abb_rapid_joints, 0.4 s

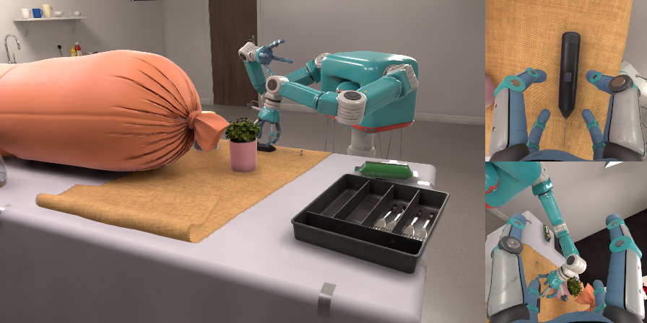R joints 54 32 -6 104 124 -77 42, 390 -85 323, -28 96 -7, 92 29 25, 126, tips 0 -73 123, 72 0 123, 0 72 123, -72 0 123. L joints 72 38 -54 89 -112 92 -31, 552 138 49, 25 -7 -97, -2 -100 6, 74, tips 0 43 123, 43 0 123, 0 -44 123, -44 0 123. Torso joints 426. Camera 1124 1551 516, -30 -89 -34, -94 33 -3
T_ROB_R: MoveAbsJ [53.7,32.3,-6.1,104.0,123.8,-76.8,42.5], vmax, fine, tool0;
T_ROB_R: g_MoveTo 126.1;
T_ROB_R: Set_thumb [0.0,-72.5,123.2];
T_ROB_R: Set_index [72.4,0.0,123.3];
T_ROB_R: Set_middle [0.0,72.4,123.3];
T_ROB_R: Set_ring [-72.4,0.0,123.3];
T_ROB_L: MoveAbsJ [72.2,37.9,-53.9,88.9,-112.4,91.8,-31.4], vmax, fine, tool0;
T_ROB_L: g_MoveTo 73.7;
T_ROB_L: Set_thumb [0.0,43.2,123.2];
T_ROB_L: Set_index [43.1,0.0,122.9];
T_ROB_L: Set_middle [0.0,-43.9,123.1];
T_ROB_L: Set_ring [-43.6,0.0,123.3];
Set_torso [425.8];

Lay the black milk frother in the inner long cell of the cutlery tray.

T_ROB_L: MoveAbsJ [71.3,36.3,-55.5,86.4,-113.7,89.3,-34.8], vmax, fine, tool0;
T_ROB_L: g_MoveTo 63.2;
T_ROB_L: Set_thumb [0.0,38.2,123.2];
T_ROB_L: Set_index [38.1,0.0,122.9];
T_ROB_L: Set_middle [0.0,-38.9,123.0];
T_ROB_L: Set_ring [-38.6,0.0,123.3];
